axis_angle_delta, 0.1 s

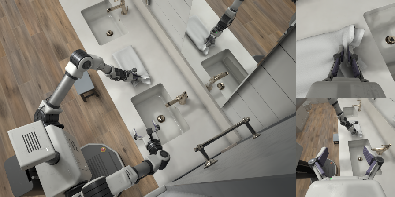R 512 -74 369, 8 89 -44, 100 -9 0, 96. L 686 332 23, 71 -16 -69, -32 -94 -11, 11. Camera 403 -349 1518, 16 32 -93, 87 -49 -1

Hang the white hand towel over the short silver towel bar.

right position: 0.1 0.0 0.0; rotation: -0.73 0.69 0.02 0.1
left position: 0.0 0.0 -0.6; rotation: 0.01 1.00 0.03 0.7; gripper: 0.6
